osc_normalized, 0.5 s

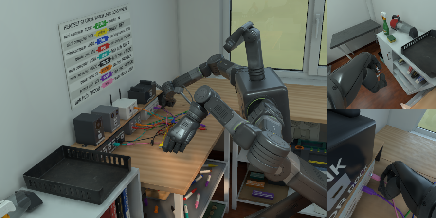R 488 -657 15, 38 -13 -92, -33 -94 0, 0, tips 16 42 106, 19 55 108, 7 46 62, -10 43 56, -22 42 51. L 400 334 269, 35 -22 -91, -53 -85 0, 7, tips 17 -31 107, 18 -62 108, 6 -43 74, -10 -40 66, -22 -39 60. Base. Camera 331 1513 907, 6 -92 -38, -100 -5 -6

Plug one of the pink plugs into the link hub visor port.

[0.001, 0.003, 0.033, 0.000, 0.000, 0.000, 1.00, 0.000, 0.000, 0.000, 0.000, 0.000, 0.000, 0.000, 0.000, 0.000, 0.000, 0.000, 0.000, 0.000, 0.000, 0.000, 0.000, 0.000, 0.000, 0.000, 0.000, 0.000, 0.87, 0.000, 0.000, 0.000, 0.000, 0.000, 0.000, 0.000, 0.000, 0.000, 0.000, 0.000, 0.000, 0.000, 0.000, 0.000, 0.000, 0.000, 0.000]
